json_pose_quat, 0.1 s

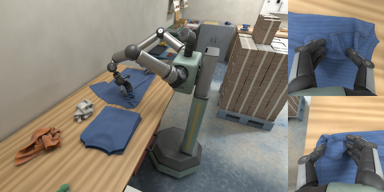R 417 -212 900, -71 6 -70, -1 100 10, 52, tips 0 -36 145, 23 34 147, 0 34 147, -23 35 147. L 446 251 908, -53 -7 -85, -13 99 0, 53, tips 0 36 145, 23 -35 147, 0 -35 147, -23 -35 147. Base. Camera -97 1263 1635, 31 -77 -55, -92 -39 3
{"right": {"position": [0.417, -0.212, 0.900], "rotation": [0.385, 0.022, -0.922, -0.043], "gripper": 0.052, "thumb": [0.000, -0.036, 0.145], "index": [0.023, 0.034, 0.147], "middle": [0.000, 0.034, 0.147], "ring": [-0.023, 0.035, 0.147]}, "left": {"position": [0.446, 0.251, 0.908], "rotation": [0.276, 0.061, -0.959, 0.018], "gripper": 0.053, "thumb": [0.000, 0.036, 0.145], "index": [0.023, -0.035, 0.147], "middle": [0.000, -0.035, 0.147], "ring": [-0.023, -0.035, 0.147]}, "base": [0.000, 0.000, 0.000]}

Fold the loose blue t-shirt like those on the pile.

{"right": {"position": [0.420, -0.212, 0.902], "rotation": [0.384, 0.020, -0.922, -0.047], "gripper": 0.056, "thumb": [0.000, -0.037, 0.145], "index": [0.023, 0.036, 0.147], "middle": [0.000, 0.036, 0.147], "ring": [-0.023, 0.036, 0.147]}, "left": {"position": [0.456, 0.251, 0.917], "rotation": [0.276, 0.061, -0.959, 0.017], "gripper": 0.055, "thumb": [0.000, 0.038, 0.145], "index": [0.023, -0.036, 0.147], "middle": [0.000, -0.036, 0.147], "ring": [-0.023, -0.036, 0.147]}}
